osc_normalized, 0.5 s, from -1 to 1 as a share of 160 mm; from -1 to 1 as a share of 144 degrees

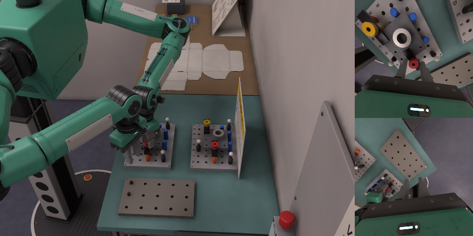R 463 -278 1105, 0 0 -100, -34 -94 0, 26. L 427 -67 949, 0 0 -100, 83 -56 0, 34. Camera 790 -939 1886, -20 72 -66, 97 24 -3

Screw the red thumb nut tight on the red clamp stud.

[0.000, 0.002, 0.000, 0.000, 0.000, 0.000, 0.53, -0.002, -0.002, -0.003, 0.001, 0.002, -0.334, 0.99]
